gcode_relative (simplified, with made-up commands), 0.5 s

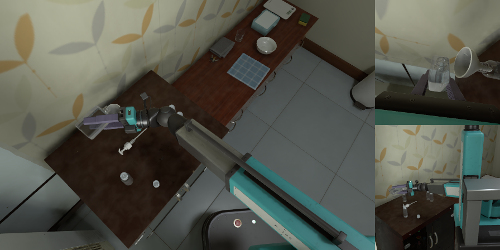R 568 696 156, -2 100 -7, 7 -7 -100, 46. Camera 215 426 896, 41 -9 -91, -8 -100 6

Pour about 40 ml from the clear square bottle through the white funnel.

G91 G1 X-0.9 Y-0.1 Z2.5 A1.9 B1.5 C0.0 S40.6
